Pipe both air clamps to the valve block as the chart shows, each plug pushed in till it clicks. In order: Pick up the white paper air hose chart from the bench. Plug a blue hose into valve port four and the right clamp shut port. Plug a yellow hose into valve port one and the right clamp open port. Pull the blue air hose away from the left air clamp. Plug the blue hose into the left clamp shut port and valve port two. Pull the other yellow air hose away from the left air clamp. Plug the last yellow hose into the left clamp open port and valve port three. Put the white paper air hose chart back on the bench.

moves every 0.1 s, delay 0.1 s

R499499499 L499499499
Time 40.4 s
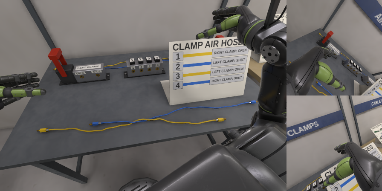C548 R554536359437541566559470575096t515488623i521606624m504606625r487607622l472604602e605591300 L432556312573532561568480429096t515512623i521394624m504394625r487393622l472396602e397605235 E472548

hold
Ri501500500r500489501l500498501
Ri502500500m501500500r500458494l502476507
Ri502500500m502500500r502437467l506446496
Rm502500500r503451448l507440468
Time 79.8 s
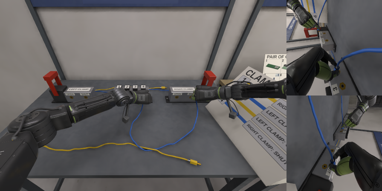C537 R576611390497564577400501496002t517536624i516561626m507545562r490543556l478542551e600533296 L503617392498565576400499498004t513469625i516444626m507455563r490457556l478458551e423573307 E500537

R499499498 L499501499
R499500498 L500501500
R499500498 L500502500
R499500498
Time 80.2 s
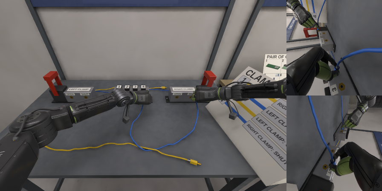C537 R576611390497564577400501496002t517536624i516561626m507545562r490543556l478542551e599533296 L503618392498565576400499498004t513469625i516444626m507455563r490457556l478458551e424574307 E500537

L500501499
R499499498501499499500 L500501499
R499499498
R499499498500500500500
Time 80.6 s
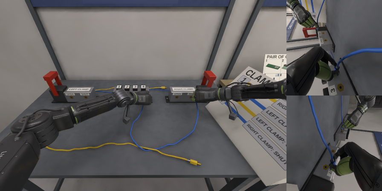C537 R576612389497564577400501495002t517536624i516561626m507545562r490543556l478542551e599533296 L504619392498565576400499498004t513469625i516444626m507455563r490457556l478458551e424574307 E500537

hold
hold
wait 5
R499499498 L499499500500499499500
hold
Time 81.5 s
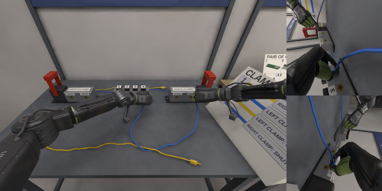C537 R576612389497564577400501495002t517536624i516561626m507545562r490543556l478542551e599533296 L504619392498565576400499498004t513469625i516444626m507455563r490457556l478458551e424574307 E500537

hold
L499498499
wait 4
R499499495 L500499495
R499499490 L500499490
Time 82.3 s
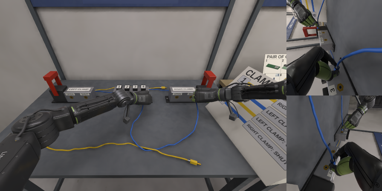C537 R576612389497564577400501495002t517536624i516561626m507545562r490543556l478542551e600533296 L503619393498565576400500497004t513469625i516444626m507455563r490457556l478458551e424574307 E500537

R500498488 L499499488
R499497489e509499493 L498499488
R499498489 L498499489
R499499490 L499499490
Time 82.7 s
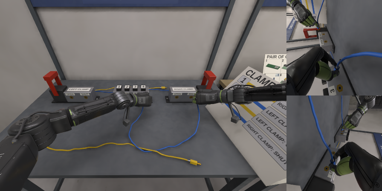C537 R576612385497564577400501495002t517536624i516561626m507545562r490543556l478542551e603532293 L503619389498565576400500497004t513469625i516444626m507455563r490457556l478458551e422576306 E500537

R499499493 L499499493
L499499497500499500500
hold
hold
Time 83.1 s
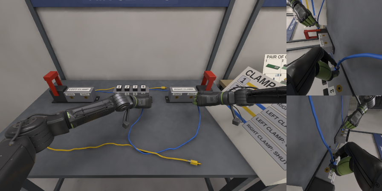C537 R576612383497564577400501495002t517536624i516561626m507545562r490543556l478542551e605531291 L503619386498565576400500497004t513469625i516444626m507455563r490457556l478458551e420577305 E500537

hold
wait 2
R499501501 L499499500
R500503504500499500500 L500499502
R500504505 L500499503
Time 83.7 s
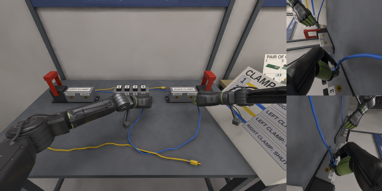C537 R576613383497564577400501495002t517536624i516561626m507545562r490543556l478542551e605531292 L503619387497565576400500497004t513469625i516444626m507455563r490457556l478458551e421577305 E500537

R499504505500499500500 L499498502
R499504503e488503510 L499498502501499500500
R499501502e484499512 L499498502
R499499501t501514495e488499509 L499499501
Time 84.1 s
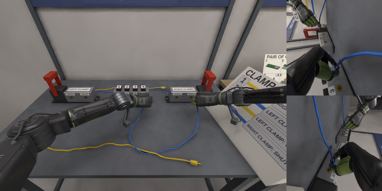C537 R576615385496564577400501494002t517536624i516561626m507545562r490543556l478542551e602533295 L503619388497564577400500496004t513469625i516444626m507455563r490457556l478458551e421577306 E500537

R499498500
hold
hold
hold
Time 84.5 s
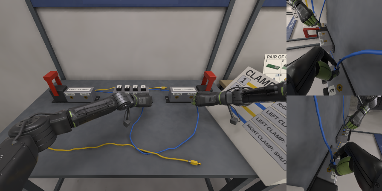C537 R577615386496564577400501494002t517536624i516561626m507545562r490543556l478542551e599533296 L504619389497564577400500496004t513469625i516444626m507455563r490457556l478458551e422577306 E500537

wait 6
L499499500
L499499501
hold
hold
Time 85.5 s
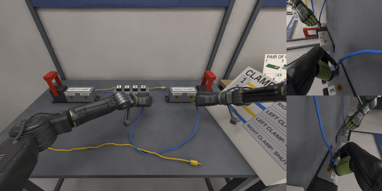C537 R577615386496564577400501494002t517536624i516561626m507545562r490543556l478542551e599533296 L504619389497564577400500496004t513469625i516444626m507455563r490457556l478458551e422577306 E500537

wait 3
R499498495 L499498495
R499498491e508500494 L499498491
R499498489e511501493 L499499488
R500499488e510500492 L499499488
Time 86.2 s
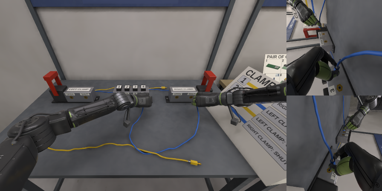C537 R576615384496564577400501494002t517536624i516561626m507545562r490543556l478542551e601532295 L504619388497564577400500496004t513469625i516444626m507455563r490457556l478458551e421577305 E500537

R500499489e509500493 L499499489
R499499490e508501494 L499499490
R499498494 L500498493
R499498497
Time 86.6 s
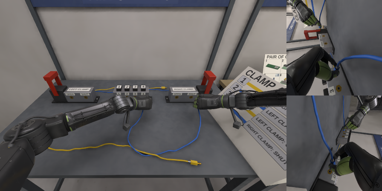C537 R577615380496564577400501494002t517536624i516561626m507545562r490543556l478542551e606532291 L503619384497564577400500496004t513469625i516444626m507455563r490457556l478458551e419579304 E500537

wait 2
L499499499
hold
R499499499
R499500502500499500500 L499499501
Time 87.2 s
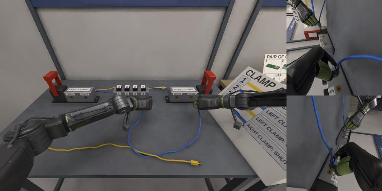C537 R577615380496564577400501494002t517536624i516561626m507545562r490543556l478542551e606532291 L504619383497564577400500496004t513469625i516444626m507455563r490457556l478458551e419579304 E500537

R499501505 L499499504
R499502507 L500499505
R499502507e490505510 L500499505
R499501505500499500500e486502512 L500498504500499500500
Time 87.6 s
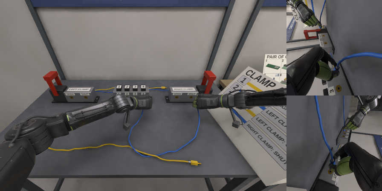C537 R577616382495564577400501493002t517536624i516561626m507545562r490543556l478542551e604533293 L504619385497564577400500496004t513469625i516444626m507455563r490457556l478458551e420579305 E500537

R499499503e484499512 L499498504
R499499502e489499507
hold
hold
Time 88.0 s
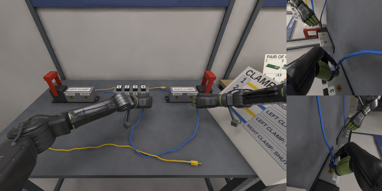C537 R577617384495564577400501492002t517536624i516561626m507545562r490543556l478542551e599533296 L504619387496564577400500495004t513469625i516444626m507455563r490457556l478458551e421578305 E500537

L499499499
R499498498
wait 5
R499498500
hold
hold
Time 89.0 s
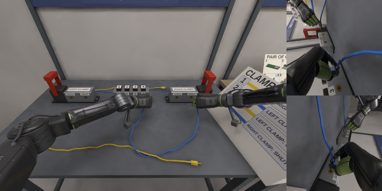C537 R577617384495564577400501492002t517536624i516561626m507545562r490543556l478542551e599533296 L504620387496564577400500495004t513469625i516444626m507455563r490457556l478458551e421578305 E500537

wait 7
R499498499 L499498500
L499498502
hold
hold
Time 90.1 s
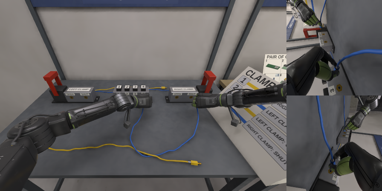C537 R577617384495564577400501492002t517536624i516561626m507545562r490543556l478542551e599533296 L503619387496564577400500495004t513469625i516444626m507455563r490457556l478458551e421578305 E500537

hold
R499498499
hold
R499498497 L500499496
R499498493 L500499493
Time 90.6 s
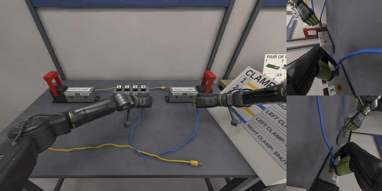C537 R577617384495564577400501492002t517536624i516561626m507545562r490543556l478542551e599533296 L504619387496564577400500495004t513469625i516444626m507455563r490457556l478458551e421578305 E500537

R500499489e510500493 L499499490
R500498488e512501492 L498498489
R500498489e510500492 L499499488
R499499489e509501493 L499499488
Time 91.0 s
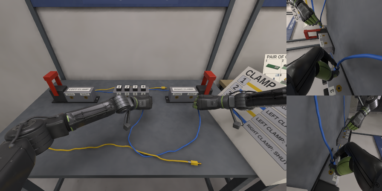C537 R577617380495564577400501492002t517536624i516561626m507545562r490543556l478542551e603532293 L504619384496564577400500495004t513469625i516444626m507455563r490457556l478458551e420579304 E500537

R498499491e507501494 L499499492
L499499496
hold
hold
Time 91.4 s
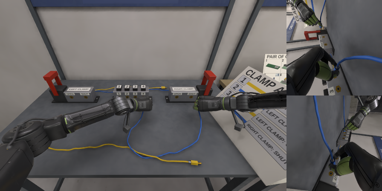C537 R576616378495564577400501492002t517536624i516561626m507545562r490543556l478542551e606532291 L504619381496564577400500495004t513469625i516444626m507455563r490457556l478458551e418580304 E500537

hold
hold
R500498499
R501498499
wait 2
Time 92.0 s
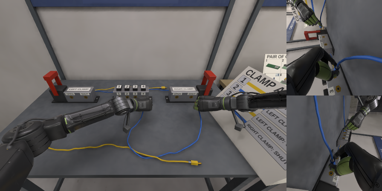C537 R577616378494564577400501492002t517536624i516561626m507545562r490543556l478542551e606531291 L504619381496564577400500495004t513469625i516444626m507455563r490457556l478458551e418580303 E500537

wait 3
R499499502 L499499501
R499500506 L499499504
R499501507 L500499505
R498501507 L500499505
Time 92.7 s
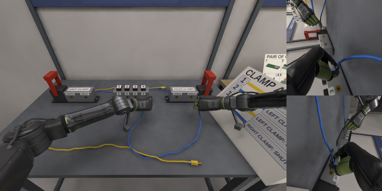C537 R577617379495564577400501492002t517536624i516561626m507545562r490543556l478542551e605532292 L504619382496564577400500495004t513469625i516444626m507455563r490457556l478458551e418580304 E500537

R498501506500499500500e489503510 L500499505
R499499506e482499513 L499498505
R499498503e485498510 L499498505
L499499504
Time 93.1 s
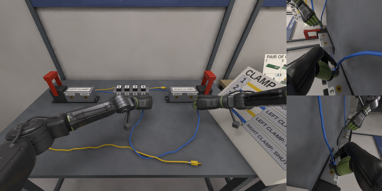C537 R577618382494564576400501491002t517536624i516561626m507545562r490543556l478542551e601533295 L504619385496564577400500495004t513469625i516444626m507455563r490457556l478458551e420579305 E500537

L499498502
hold
L499499499
hold
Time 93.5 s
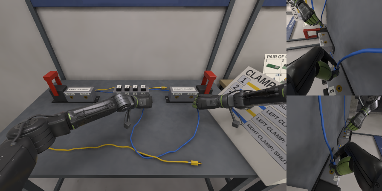C537 R577618383494564576400501491002t517536624i516561626m507545562r490543556l478542551e599533296 L504619386496564577400500495004t513469625i516444626m507455563r490457556l478458551e421578305 E500537

hold
Lt503480494i503517494
hold
hold
hold
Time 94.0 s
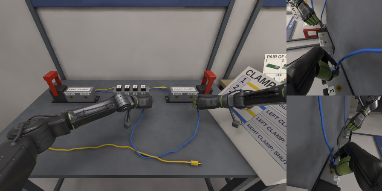C537 R577618383494564576400501491002t517536624i516561626m507545562r490543556l478542551e599533296 L504619386496564577400500495004t513468625i516443626m507455563r490457556l478458551e421578305 E500537

hold
hold
R499498500
hold
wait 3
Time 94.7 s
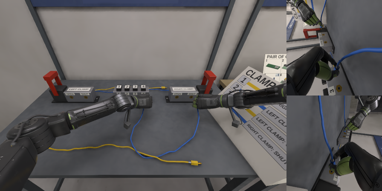C537 R577617383494564576400501491002t517536624i516561626m507545562r490543556l478542551e599533296 L504619386496564577400500495004t513468625i516443627m507455563r490457556l478458551e421578305 E500537

R499498499
hold
hold
hold
L499498501
R499498500 L499498502
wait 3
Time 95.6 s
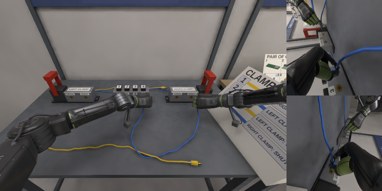C537 R577617383494564576400501491002t517536624i516561626m507545562r490543556l478542551e599533296 L504619387496564577400500495004t513468625i516443627m507455563r490457556l478458551e421578305 E500537

R499498498
R499498497 L499499497 B501500500
R499498496 L499499496 B503500500
R499499495 L499499495 B504500500
R499499494 L499500494 B505500500
